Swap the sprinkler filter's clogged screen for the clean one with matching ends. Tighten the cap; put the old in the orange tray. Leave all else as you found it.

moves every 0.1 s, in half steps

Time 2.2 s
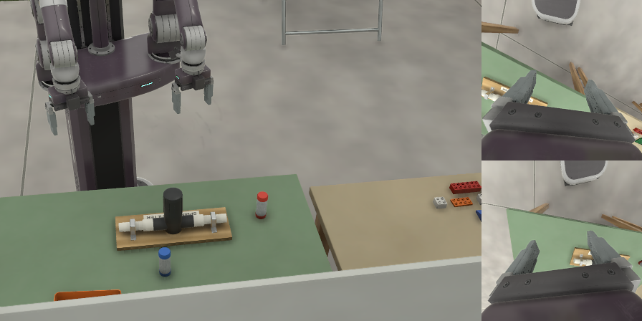C540 R402784614500600500586500551094e381693671 L482791654500600499586500551094e465697711

R499498502 L499498502
R499494502 L499494502
R499484502e500486500 L499484502e500486500
R499470504e500470500 L499472502e500470500
R499458504e500460500 L499460504e500460500
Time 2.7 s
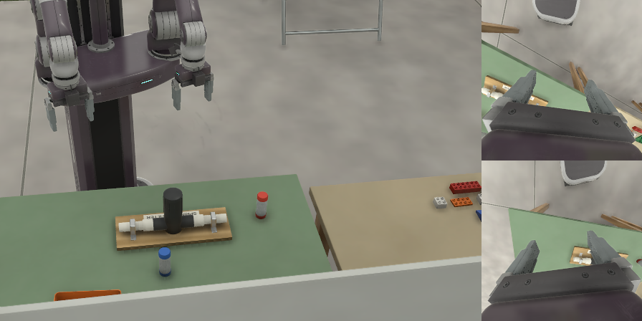C540 R402780614500600501586500551094e381690671 L482788654500600499586500551094e465694711

R499450502e499458504 L499448504e499456504
R499450502e499456502 L499448502e499456504
R501452503e499456502 L499454502e499458502
R501456503e500456500 L501456503e500458500
R499456502e500456500 L501454503e500456500
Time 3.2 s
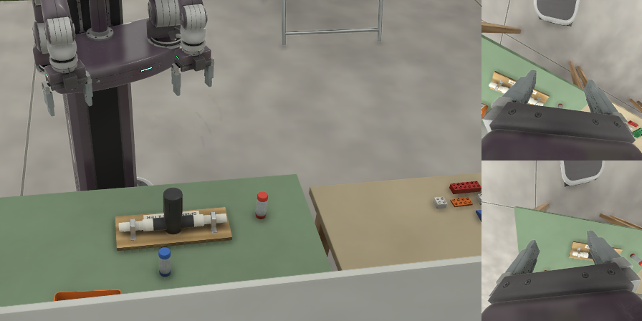C540 R402766614500600501586500551094e381678672 L482774654500600499586500551094e465682711

R499452502e500454500 L499454502e500454500
R499454502e500454500 L499456502e500456500
R499456504e500458500 L499456502e500456500
R499456502e500458500 L499456502e500456500
R499456502e500458500 L499456502e500456500
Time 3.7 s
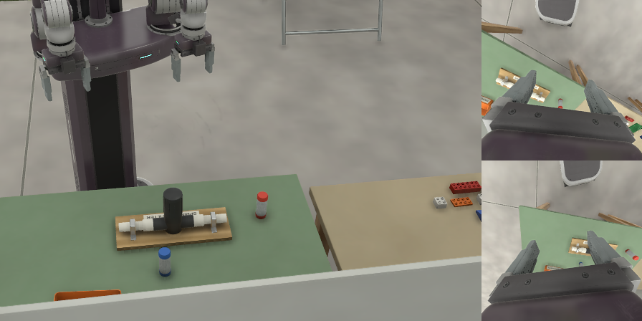C540 R402754614500600500586500551094e381666672 L482762654500600499586500551094e465670711

R499464502e501462498 L499462504e501460498
R499472502e501466496 L499474504e502464494
Re501480496 L499488502
hold
hold
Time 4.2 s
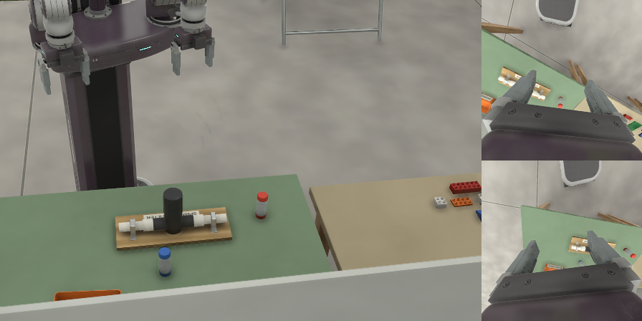C540 R402750614500600501586500551094e381659671 L482758654500600500586500551094e465663710

hold
hold
hold
B505498501
B515495503
B527491505
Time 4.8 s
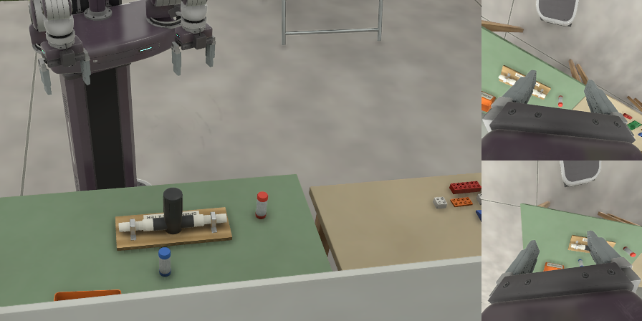C540 R403749611500600500586500551094e382659668 L483757652500600499586500551094e465663708

B537487507
B547484509
B553482511
B559480512
B561480512
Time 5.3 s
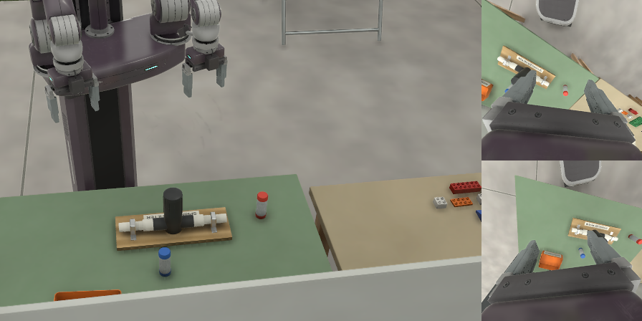C540 R414750581500600501584500554094e390659641 L492757625500600499584500554094e472663683

B561480512
B559480512
R501498503 B554482511
B549484510
B540486508
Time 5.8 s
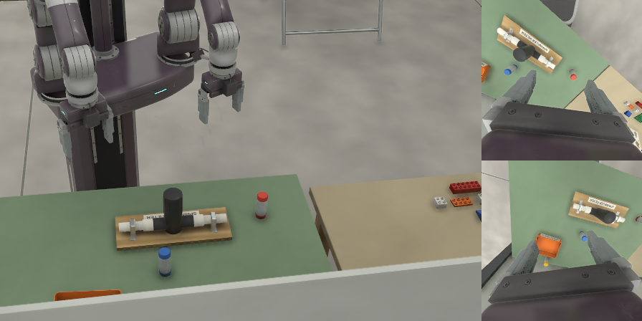C540 R427750550500600501582499558094e401659609 L503757597500600500582500558094e481663655

B530489506
B519493504
hold
hold
hold
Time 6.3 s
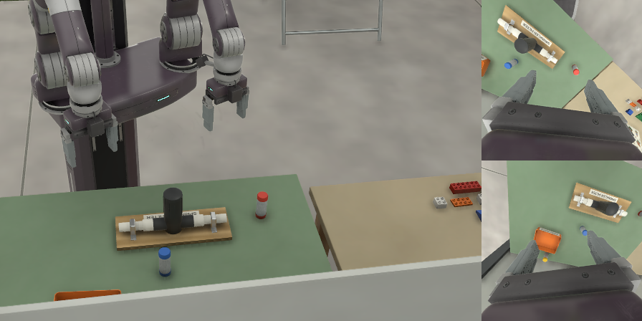C540 R429750545500600500581499559094e404659600 L505757592500600499581500559094e483663647

hold
hold
hold
hold
hold
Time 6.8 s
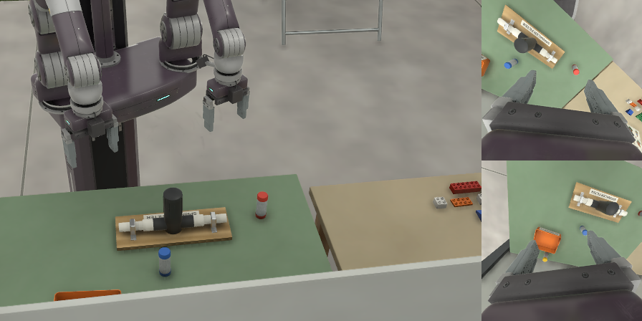C540 R430750544500600501581499559094e404659599 L506757591500600500581500559094e483663646

hold
hold
L494506499500520500500
L486514498500542500500
L475520497500566500500
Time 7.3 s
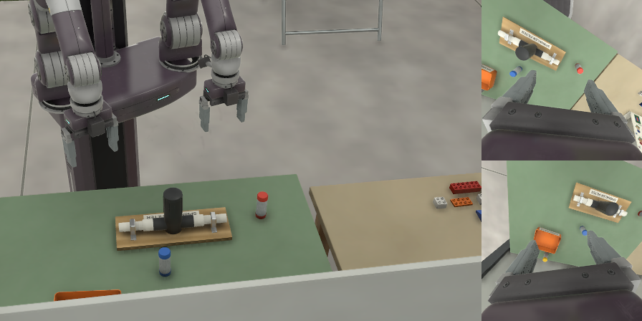C540 R430750544500600501581500559094e404659599 L504759591500600500589500546094e483664645

L469526496500582500500
L467530495499592502500
L466530497499596502500
L465530494500598500500
L465530494500596500500
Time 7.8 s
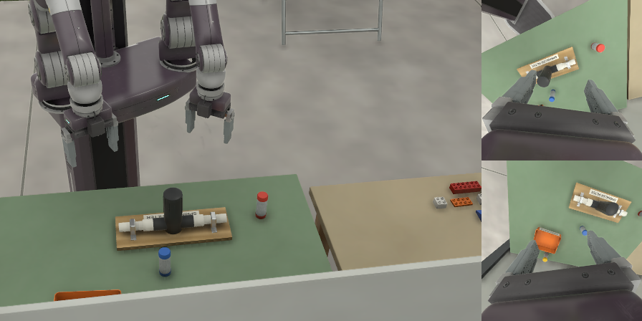C540 R430750544500600501581500559094e404659599 L494768589500600500589500455094e481666641

L467530495499594502500
L467530495499596502500
L467528495499596502500
L467528495499594502500
L467530495497596501500
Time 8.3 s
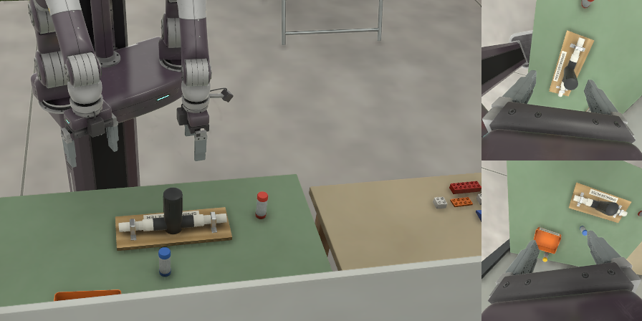C540 R430750544500600501581500559094e404659599 L486776587500600501529501404094e479669635

L467530495497596501500
L467530495500596500500
L465530494500596500500
L465530494499596502500
L469530496499594502500
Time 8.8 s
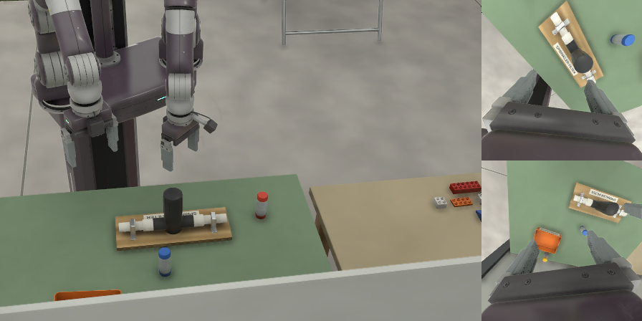C540 R430750544500600501581500559094e404659599 L476786585500600501435501424094e475674629

L469528494499592502500
L470526497499584502500
L479520499499564502500
L485512499499542502500
L493504501497520501500
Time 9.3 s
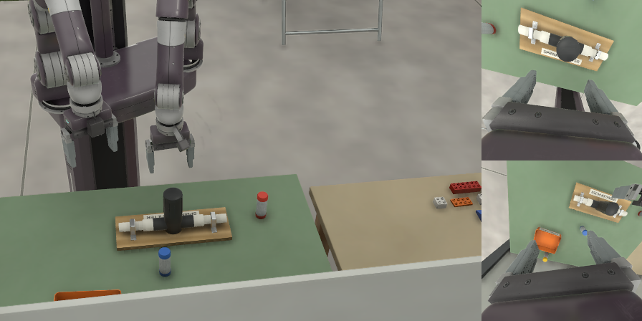C540 R430750544500600501581499559094e404659599 L470791583500600501403500475094e471678624

hold
L501498503500500500500
hold
hold
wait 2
L500498504
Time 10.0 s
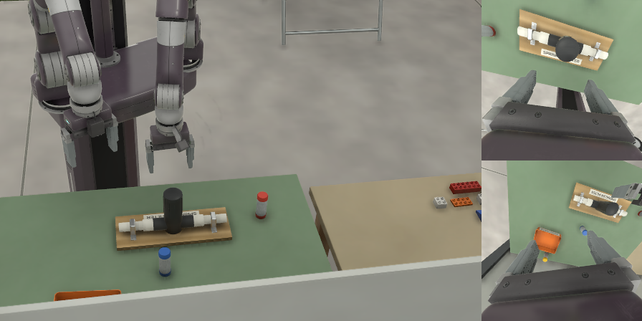C540 R430750544500600501581499559094e404659599 L470791583500600500403500476094e471678624

L499498506
hold
hold
hold
L502504486
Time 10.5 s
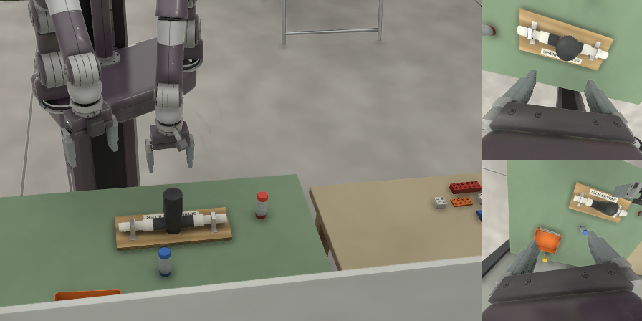C540 R430750544500600501581499559094e404659599 L470791583500600500403500476094e471678624

L506512469
L511524454500502500500
L512534448498502499494
L507546461
L504554482497500501495
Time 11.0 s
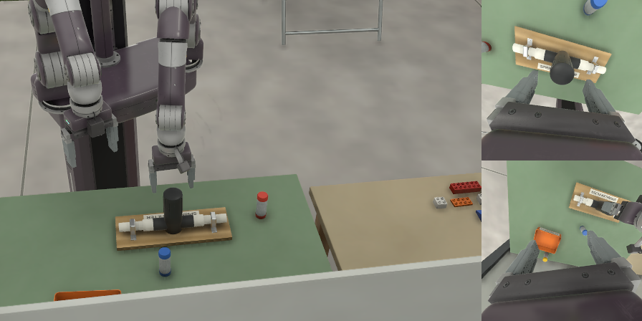C540 R430750544500600501581500559094e404659599 L472801572500600501403500477083e472687615

L502560496
L502558501498500499497
L501548503
L500532504
L499514502
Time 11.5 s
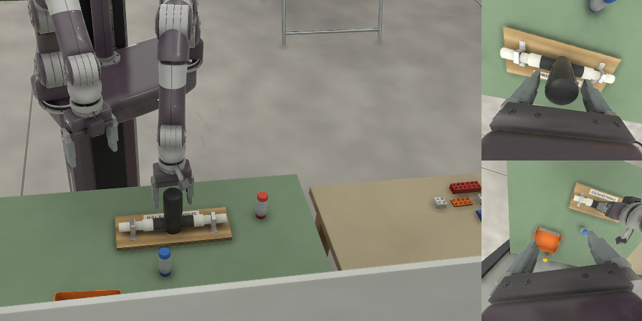C540 R430750544500600501581499559094e404659599 L472813571500600500403500477080e472697608

hold
L500500504
L500500504499500502460
L501498503499500502460
L501498503500500500460
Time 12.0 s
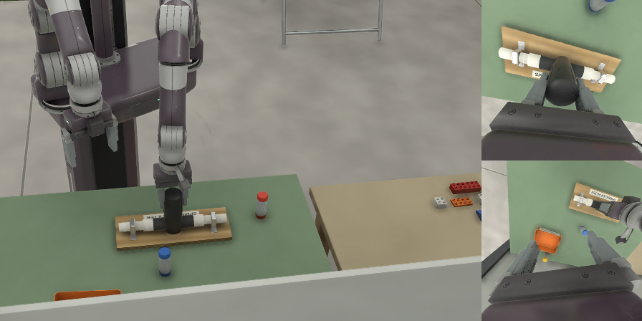C540 R430750544500600501581499559094e404659599 L472814572500600500403500477052e472697608

L501498503500500500490
L501498503500492500490
L501498503501454498490
L501498503500412500500
L501498503500392500500
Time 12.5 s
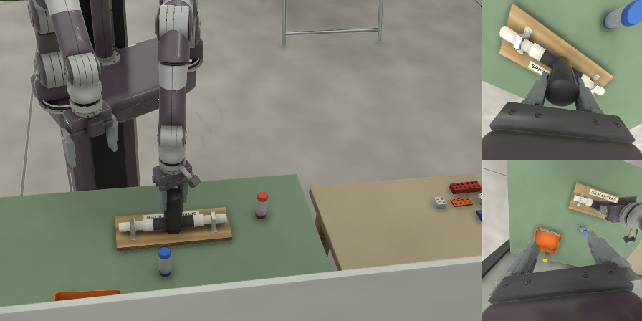C540 R429750544500600501581499559094e404659599 L472814572500600500421500438051e472697608

L501498503501388498500
L501498503501388498500
L501498503501388498500
L503498504501390498500
L503498504501390498500
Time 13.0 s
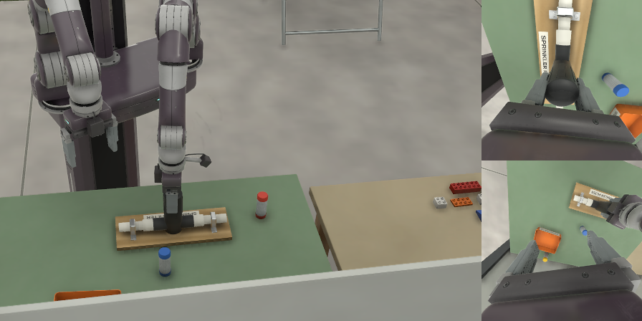C540 R429750544500600501581499559094e404659599 L472814571500600499514499401051e472697608

L502498505501390498500
L502498505501390498500
L502498505503390499500
L502498505503390499500
L501498507503388499500
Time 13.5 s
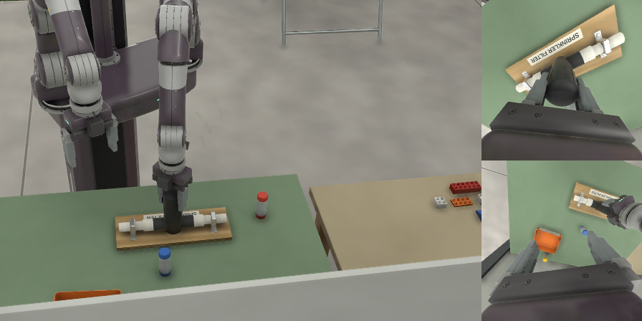C540 R429750544500600501581499559094e404659599 L472813571500600499592500461051e472697608

L501498507503390499500
L501498507503390499500
L499498506503390499500
L499498506503390499500
L499498506502390501500
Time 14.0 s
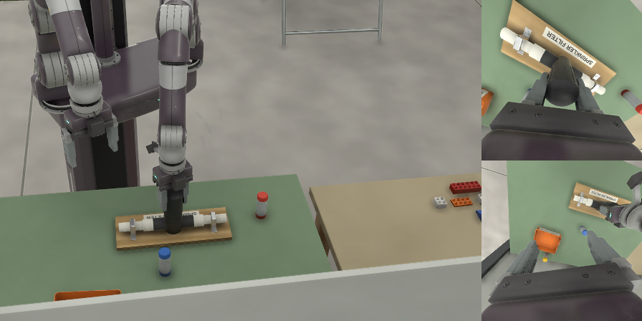C540 R430750544500600501581499559094e404659599 L473813571500600499580500560051e472697608

L499498506502390501500
L499498506502390501500
L497498505502392501500
L497498505502392501500
L497498505502390501500
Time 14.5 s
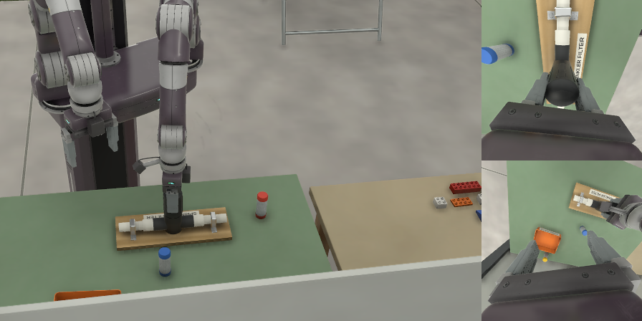C540 R430750544500600501581500559094e404659599 L473813571500600499500501600051e472697608

L497498505502390501500
L498498504502390501500
L498498504502390501500
L498498504500390500500
L498498504500396500500
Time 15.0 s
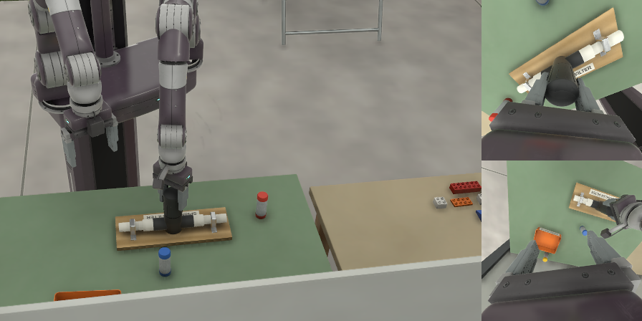C540 R430750544500600501581499559094e404659599 L472813572500600500409500542051e472697609

L499498502500436500500
L499498502500478500500
hold
hold
L499498502500500500512
hold
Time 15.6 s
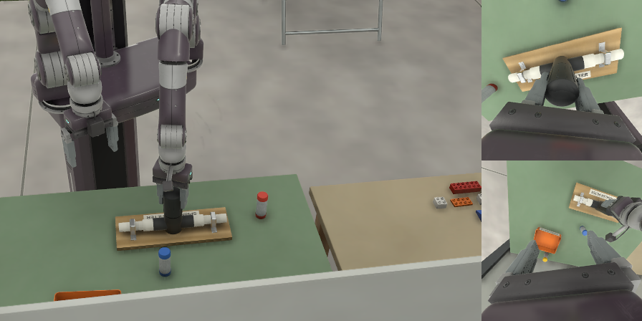C540 R430750544500600501581499559094e404659599 L472813572500600500403500524056e472697609

hold
hold
L501498503500524500500
L501498503500568500500
L501498503502600501500
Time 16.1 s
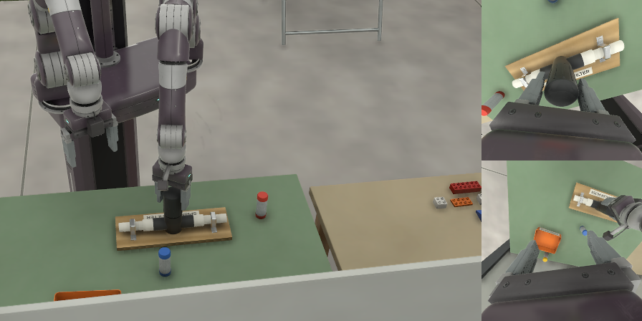C540 R430750544500600501581499559094e404659599 L472813571500600500411500546063e472697609

L499498502501610503500
L499498502499610502500
L501498503499610502500
L500498504500612500500
L501498503500610500500
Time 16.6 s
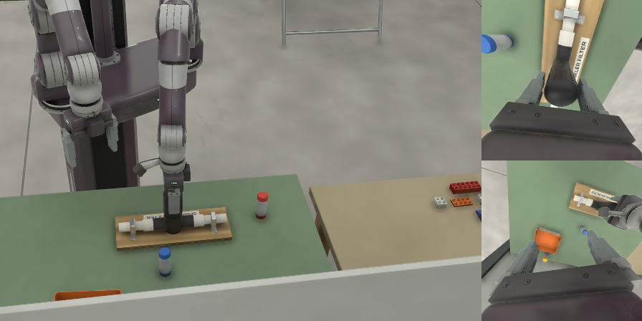C540 R430750544500600501581499559094e404659599 L472813571500600500484500599063e472697609

L501498503499610502500
L501500503499610502500
L501500503500610500500
L499498502500610500500
L499498502500610500500
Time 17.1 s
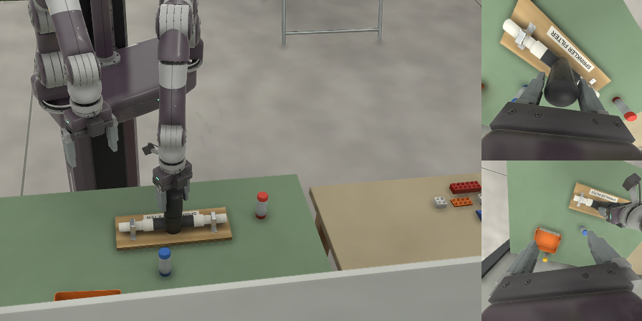C540 R430750544500600501581499559094e404659599 L472813571500600500583500555063e472697609

L501498503500610500500
L500498504502610501500
L500498504502610501500
L501498503499612502500
L499498502499610502500
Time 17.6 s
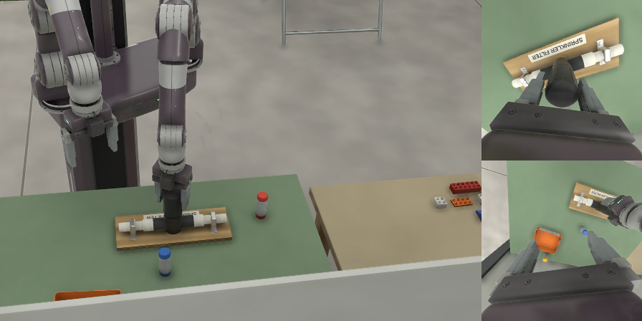C540 R430750544500600501581499559094e404659599 L472813572500600500594500466063e472697609

L499500502500610500500
L501500503500612500500
L501498503500610500500
L501498503499610502500
L501498503499612502500
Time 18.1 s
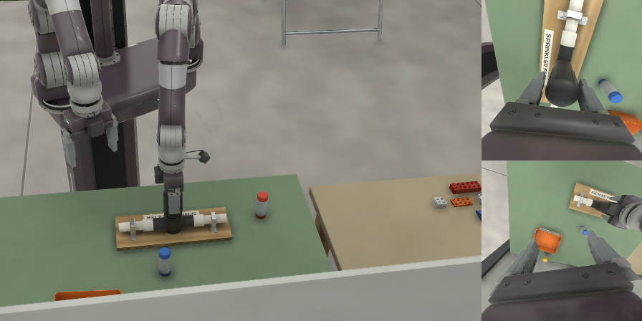C540 R430750544500600501581499559094e404659599 L472813572500600500518500402063e472697609

L501498503500610500500
L499498502500610500500
L499498502499610502500
L501498503499612502500
L501498503499610502500
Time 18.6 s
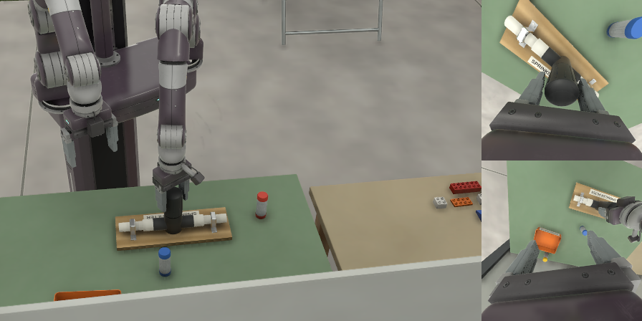C540 R429750544500600501581499559094e404659599 L472813572500600500418500442063e472697609

L501498503500586500500
L501498503500542500500
hold
hold
L499500502500498500460
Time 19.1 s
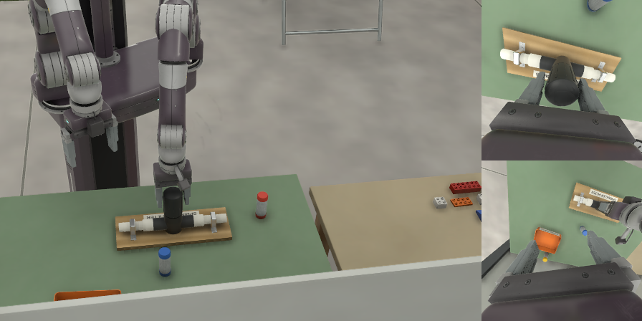C540 R430750544500600501581499559094e404659599 L472813572500600500402500479063e472697609

L499500502500498500460
L501498503498500499460
L501498503498500499490
L501498503500476500490
Re499500502 L499498502498430499490e501496494
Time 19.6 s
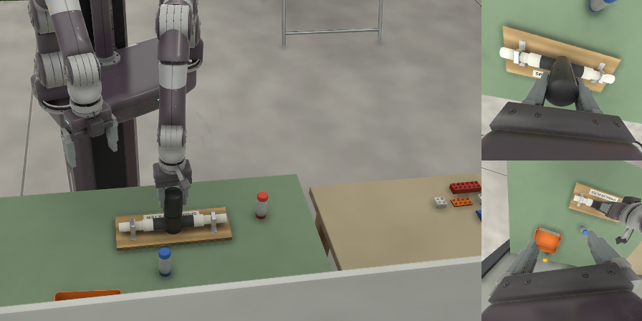C540 R429750544500600501581499559094e404659599 L472813571500600501404500472051e472697609

L501496503498400499500
L501496503498390499500
L501496503499390497500
L501496503499388497500
L501496503499388497500
